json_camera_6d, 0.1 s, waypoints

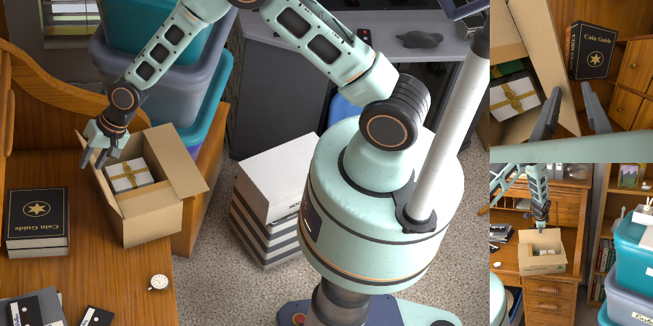R -359 12 1832, -48 71 51, -76 -5 -64, 30. Camera 1580, 10 -66 -74
{"arm": {"position": [-0.359, 0.012, 1.832], "rotation": [0.432, 0.699, -0.570, -0.763, -0.053, -0.644], "gripper": 0.030}}

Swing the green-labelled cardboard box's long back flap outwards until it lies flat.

{"arm": {"position": [-0.392, 0.037, 1.846], "rotation": [0.428, 0.702, -0.569, -0.774, -0.039, -0.631], "gripper": 0.030}}
